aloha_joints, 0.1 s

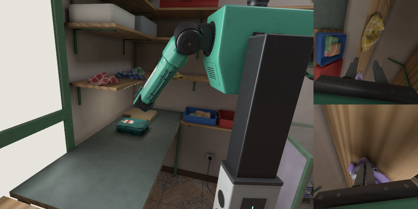R joints 62 52 -60 93 63 -54 -62, 753 -303 1234, 65 27 -71, -72 -7 -69, 4. L joints 24 27 -12 120 31 -68 -72, 664 223 1289, 85 -32 -41, 44 1 90, 37. Torso joints 895. Base. Camera -681 382 1387, 96 -3 -28, -1 -100 5
[0.423, 0.468, -0.209, 2.094, 0.534, -1.181, -1.253, 0.34, 1.079, 0.912, -1.047, 1.626, 1.091, -0.943, -1.088, 0.03, 0.895, 0.000, 0.000, 0.000]

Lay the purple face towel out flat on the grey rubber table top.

[0.424, 0.465, -0.210, 2.095, 0.523, -1.186, -1.246, 0.34, 1.073, 0.912, -1.049, 1.652, 1.056, -0.953, -1.037, 0.12, 0.895, 0.000, 0.000, 0.000]
